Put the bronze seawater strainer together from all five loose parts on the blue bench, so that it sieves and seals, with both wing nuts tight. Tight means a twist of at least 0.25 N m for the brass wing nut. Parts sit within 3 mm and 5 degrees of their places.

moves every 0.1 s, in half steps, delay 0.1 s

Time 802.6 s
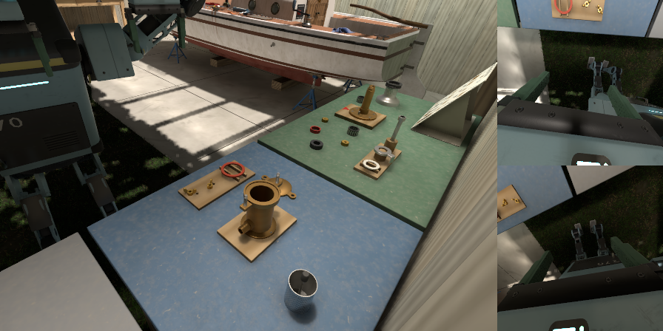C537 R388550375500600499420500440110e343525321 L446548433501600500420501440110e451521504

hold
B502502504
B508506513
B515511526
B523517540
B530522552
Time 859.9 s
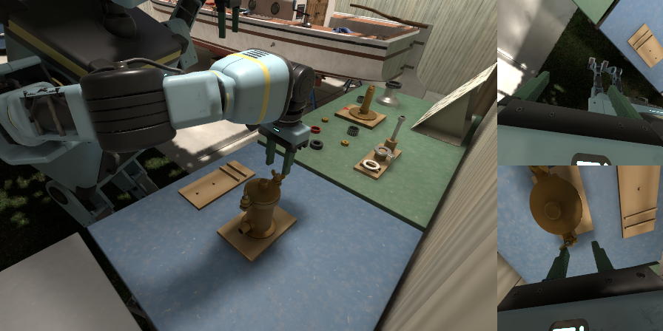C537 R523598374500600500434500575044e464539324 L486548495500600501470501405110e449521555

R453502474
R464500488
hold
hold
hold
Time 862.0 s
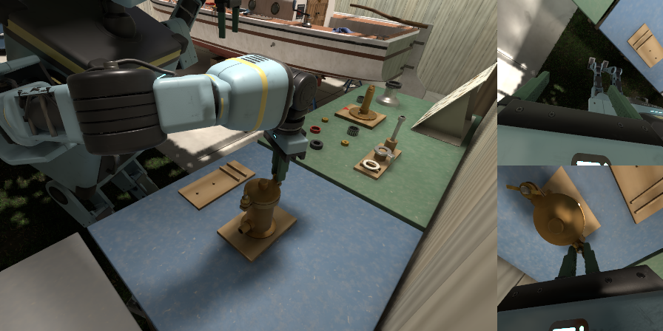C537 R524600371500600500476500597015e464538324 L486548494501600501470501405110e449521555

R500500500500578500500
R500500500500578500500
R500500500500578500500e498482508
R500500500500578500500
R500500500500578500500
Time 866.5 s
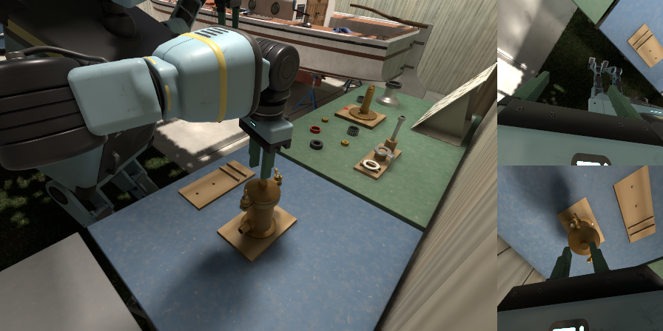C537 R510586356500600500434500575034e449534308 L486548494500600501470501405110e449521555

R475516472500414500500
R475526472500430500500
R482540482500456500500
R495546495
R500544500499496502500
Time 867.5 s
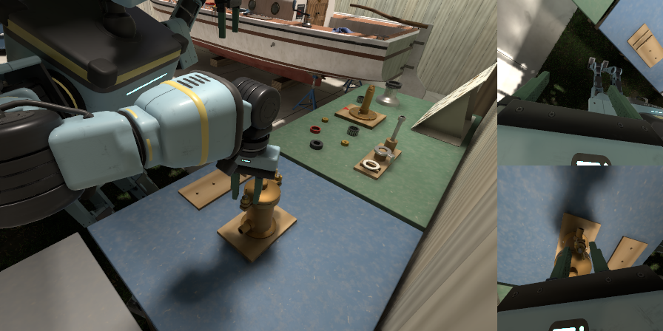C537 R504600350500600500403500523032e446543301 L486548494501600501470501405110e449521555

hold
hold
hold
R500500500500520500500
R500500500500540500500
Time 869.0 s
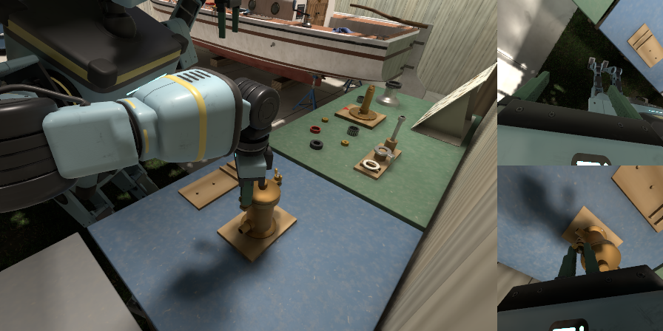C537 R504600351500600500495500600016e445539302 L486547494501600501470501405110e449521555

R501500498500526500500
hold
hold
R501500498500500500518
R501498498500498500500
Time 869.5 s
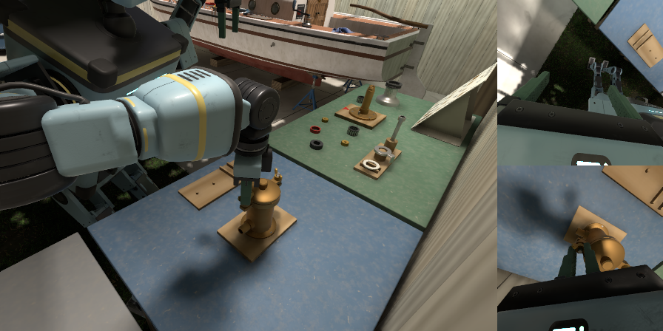C537 R504600350500600500504500600021e445539302 L486548494501600501470501405110e449521555

R500486500
R498470501500500500500
R490446497
R478428490500500500536e473466494
R455426481e455466483
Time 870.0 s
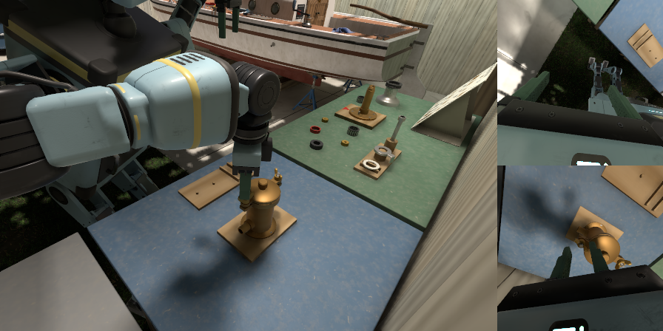C537 R503591350500600500503500600041e444537302 L486548494500600501470501405110e449521555

R435436473e441476473
R428448469
R430456470
R446466476
R466476486
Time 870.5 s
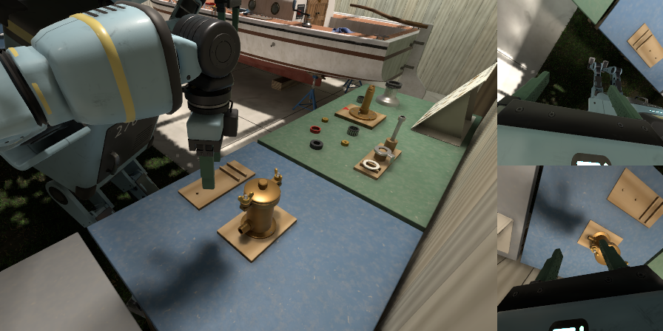C537 R485575342501600500503500600070e426531294 L486547494501600501470501405110e449521555

R485488494
R497496497499500502500
hold
hold
hold
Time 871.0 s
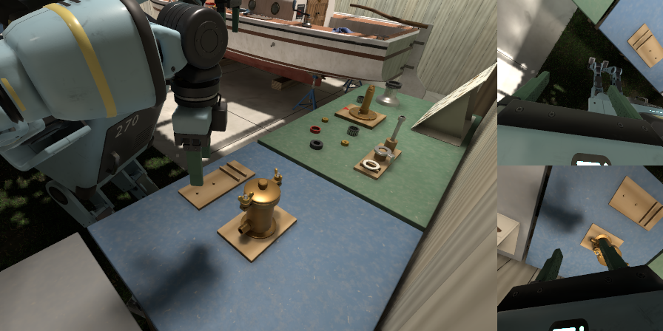C537 R483574341500600500503500600070e425531293 L486548494501600501470501405110e449521555

hold
hold
hold
hold
hold
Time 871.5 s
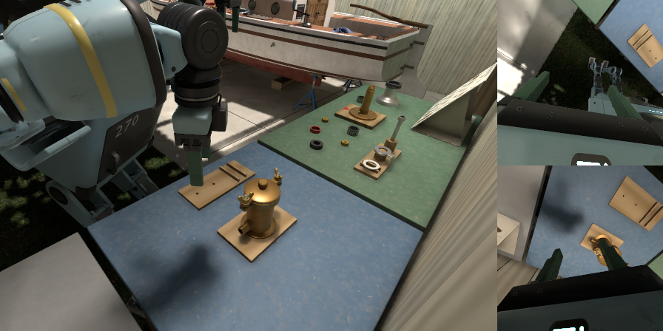C537 R483574341500600500503500600070e425531293 L486548494501600501470501405110e449521555

hold
hold
hold
hold
hold
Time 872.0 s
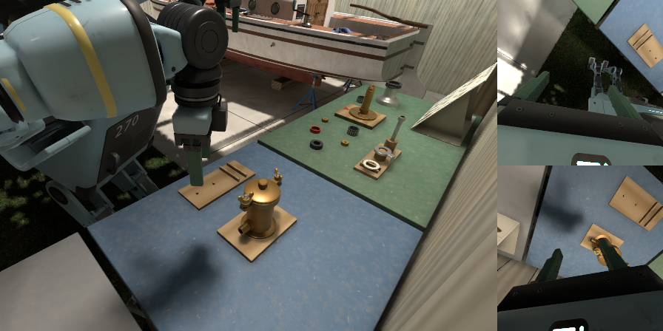C537 R483574341500600500503500600070e425531293 L486548494501600501470501405110e449521555

done
